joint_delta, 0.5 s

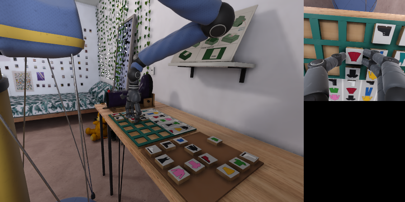R joints 71 25 -114 120 -70 -31 102, 457 -53 778, 0 0 -100, 17 99 0, 44, tips 0 -34 176, 15 32 178, -15 32 178. Torso joints 850. Camera -17 -719 1083, 66 71 -23, 74 -68 4

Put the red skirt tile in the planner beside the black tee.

R500501500500500500499506t500497500i500503500m500504500
